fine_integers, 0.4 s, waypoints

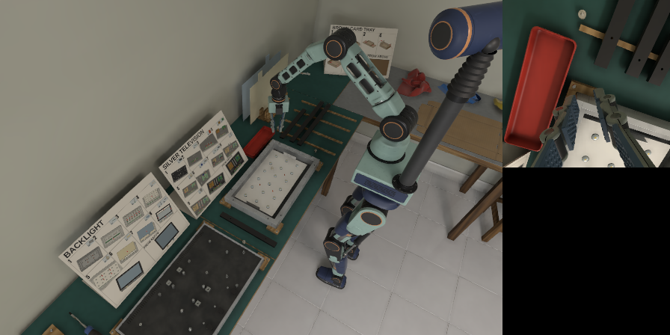R 556 -58 101, -2 0 -100, -81 -58 2, 24. Base. Camera 15 1049 1226, 34 -55 -76, -84 -54 0
55584,-5815,10106,27830,-14277,-280,2393,0,0,0

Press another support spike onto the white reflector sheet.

59947,-16277,7542,27248,-15547,-30,2393,-1,-20,-1
